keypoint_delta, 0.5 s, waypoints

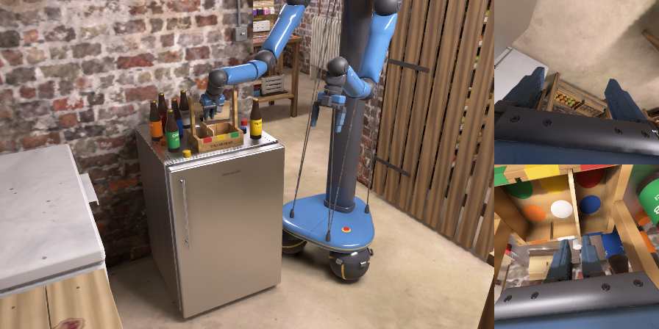R -179 639 1795, -25 87 42, -87 0 -50, 19. L 291 587 1519, -17 96 -22, 79 0 -61, 94. Base. Camera 1626, -1 44 90, 100 1 0

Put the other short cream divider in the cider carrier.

R487448644465509468487510433 L500500501 B500500500
